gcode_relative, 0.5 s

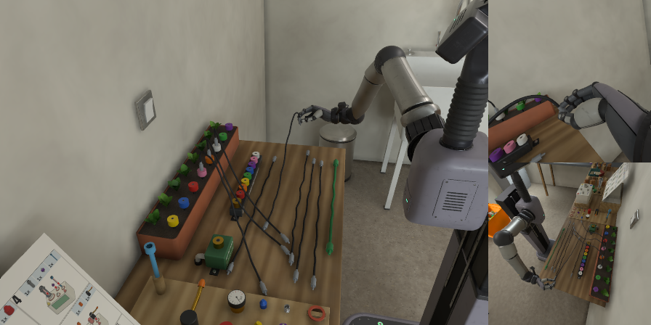R 445 -491 138, 79 54 -27, 60 -78 19, 6, tips 12 31 104, 20 48 105, 5 50 105, -8 36 47. Base. Camera 325 809 808, 22 -80 -56, -97 -24 -5

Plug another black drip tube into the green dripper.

G91 G1 X127.8 Y40.2 Z27.3 A0.5 B-4.2 C-7.3 S0.0
M100 (thumb) 0.1 0.3 -1.0
M100 (index) 0.0 0.0 -1.1
M100 (middle) -0.1 -1.0 -0.9
